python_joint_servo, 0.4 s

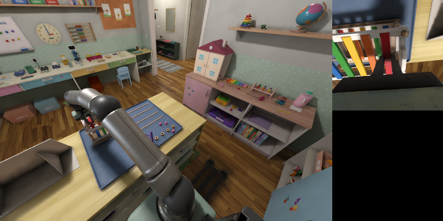R joints -8 51 6 59 -8 62 17, 730 127 161, 14 -1 -99, 5 100 0, 18. Torso joints 564. Base. Camera -5 94 733, 55 -50 -67, -67 -74 0
arm.servo_j([-0.139, 0.898, 0.109, 1.032, -0.136, 1.081, 0.303])
arm.gripper.move(0.018)
torso.move(0.564)
base.move(0.000, 0.000, 0.000)

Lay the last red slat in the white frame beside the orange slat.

arm.servo_j([-0.139, 0.898, 0.109, 1.034, -0.137, 1.079, 0.303])
arm.gripper.move(0.030)
